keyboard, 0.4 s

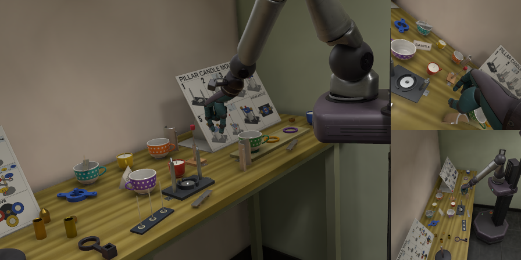R 24 429 1406, -1 100 2, -67 -2 74, 10, tips 15 28 125, 16 63 126, 6 43 74, -10 40 66, -22 40 59. Base. Camera 590, -3 29 96, 99 10 0

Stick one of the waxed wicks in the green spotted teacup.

> a59 s79 q11 x3 index -1 3 1
